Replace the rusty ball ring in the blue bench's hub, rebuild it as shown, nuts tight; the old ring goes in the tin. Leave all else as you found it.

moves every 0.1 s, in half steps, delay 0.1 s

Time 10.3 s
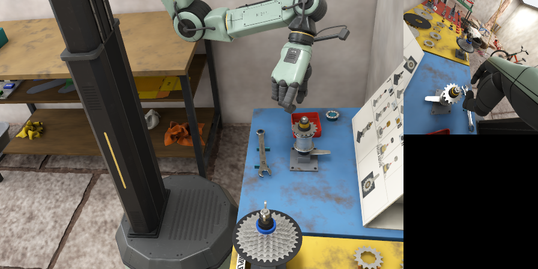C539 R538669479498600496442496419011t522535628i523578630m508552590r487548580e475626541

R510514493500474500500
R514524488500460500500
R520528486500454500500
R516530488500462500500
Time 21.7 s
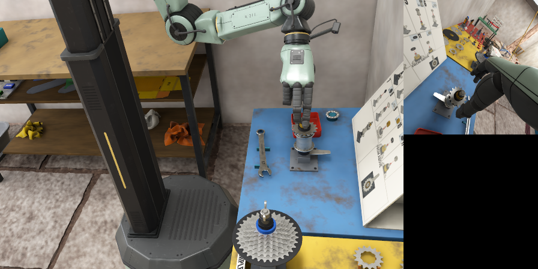C539 R542668475499600496478496402105t521493649i529624650m508610651r487549579e468629543

hold
R496498500500494500500t500504501i500496501m500493500
R486498503500482500500t500508501i500492501m500488500
R476500505500468500500t500511501i500490500m500488500
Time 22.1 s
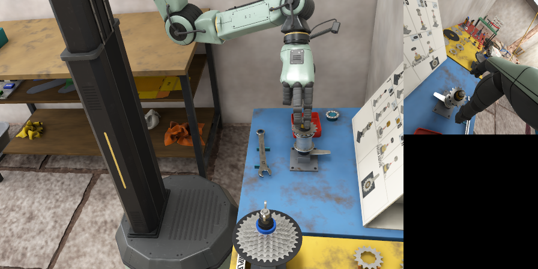C539 R542668475499600496482496402113t520490648i531622650m508621650r487549579e465630544

R466500508502456499500t499511500i500490499m500490500
R460496509502448499500t499511500i500491500m500491500
R460496509502446499500t499511500i500490500m500489500
R461498511500446500500t500511500i500490500m500489500
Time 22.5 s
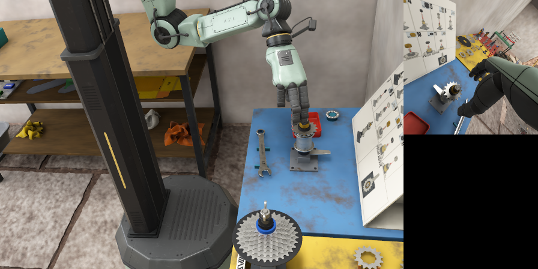C539 R535668477500600497512497401088t519502649i531610650m508609650r487549579e454633548

R462498510500444500500t500511500i500489500m500489500
R462498508503444501500t500510500i500489500m500489500
R460498509503446501500t500509500i500489500m500489500
R462498508500446500500t500509500i500489500m500489500
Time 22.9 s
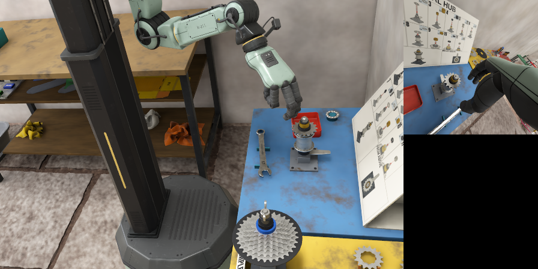C539 R526667479501600499556498417058t519517649i531595650m508593650r487549579e439634555

R462498508500446500500t500509500i500489500m500495500
R462498508501448502500t500509500i500495500m500495500
R462496508501446502500t500503500i500496500
R462498508501446502500t500504500
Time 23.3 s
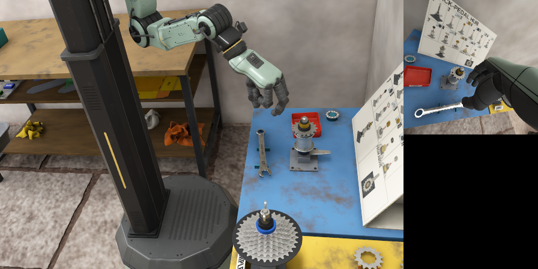C539 R517666481501600499584498446038t519527649i531584650m508584650r487549579e437634558

R463500507501446502500t501506498i500495499m500496499r500500499
R470512506501450502500t500501500i500499500m500499500r500500501
R479530504501460502500t500501500
R492554502502472504500t500498500m500502500r500500501
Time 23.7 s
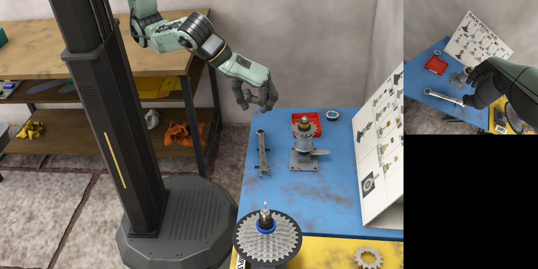C539 R510667483501600499598499479030t520531648i531581650m508581649r487549579e438634556

R506580499502484504500m500501500
R515598499501492502500
R520604499
R519592497t500500501
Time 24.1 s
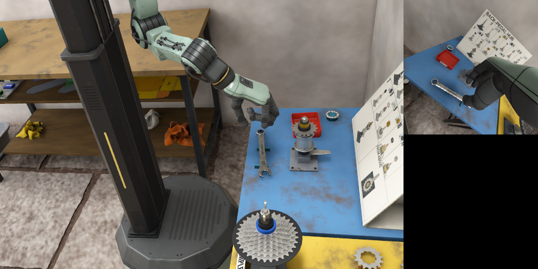C539 R511683483500600500600500494034t520530648i531582650m508583650r487548580e439634554

R514568497
R510542497
R504520498
R502506499
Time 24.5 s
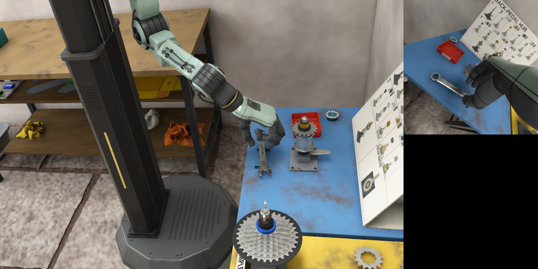C539 R514699482499600500600501494034t519530649i531582650m508583650r487548580e440634552

hold
hold
hold
R501518506
R501536511500498500500
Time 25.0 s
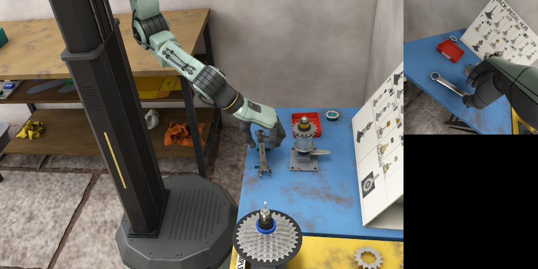C539 R514700482500600500600500494034t519530649i531582650m508583650r487548580e440634552

R501544511
R501542506
R500530504
R501518502
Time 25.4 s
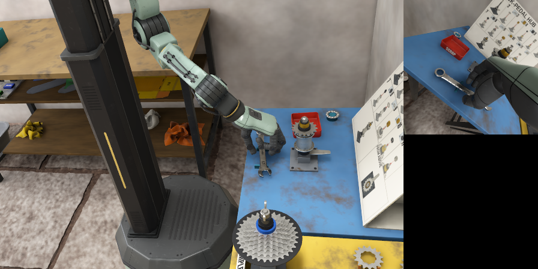C539 R514709484499600500600501495034t519530649i531582650m508583650r487548580e440634552

R500512500
R500508500
R500508500
hold
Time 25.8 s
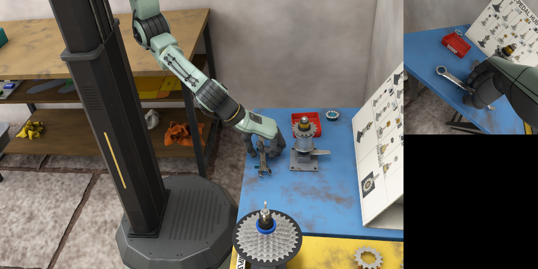C539 R515711484500600500600500495034t520529649i531582650m508583650r487548580e441634552

hold
R498500501t499501499i500501500
R498494501
R500492500
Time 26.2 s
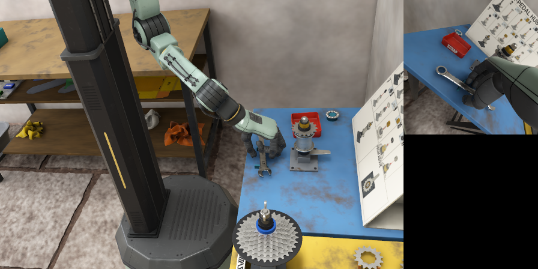C539 R514711484499600500600501495034t520530649i531583650m508583650r487548580e441634552

hold
Rt500499501
hold
Rt500500501i500498500m500499500
Rt500504500i500495500m500495500
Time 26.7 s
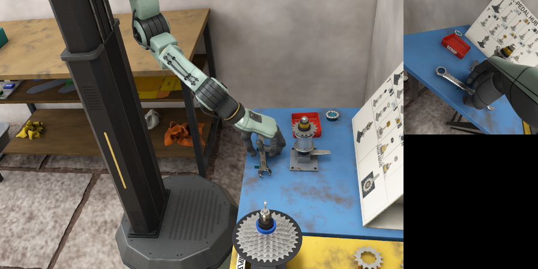C539 R514710484500600500600500495034t519529649i531583650m508583650r487548580e440634552

Rt500507500i500495500
Ri500494500m500495500
Rt500505500i500494500m500495500
Rt500505500i500494500m500495500
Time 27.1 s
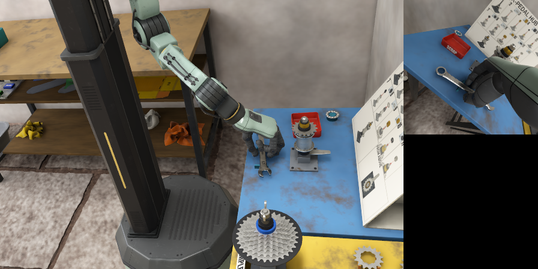C539 R514710484500600500600500495022t519536649i531577650m508577650r487548580e440634552

Rt500505500i500494500m500495500
Rt500505500i500494500m500495500
Rt500500499i500499499m500495500
Rt501511497i499495498m500497498r500500498
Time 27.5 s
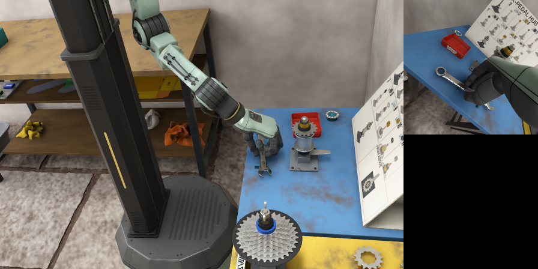C539 R514710484500600500600500495014t519538650i531571651m508572650r487548580e440634552

Rt502521493i498491496m499493496r500500496
Rt503529490i498487496m499490495
R500500500t503527490m499489495r500500496
Rr500500497
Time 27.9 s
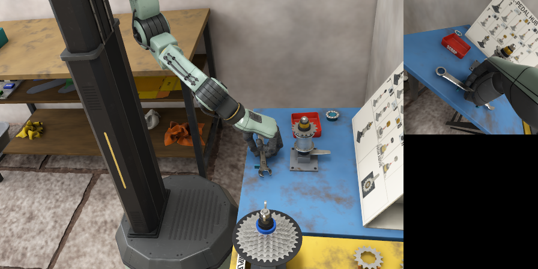C539 R514710484500600500600500495012t519541649i531571650m508572650r487549576e440634552

Ri497487495r500500497
Rt503525491r500500497
hold
Rr500501497
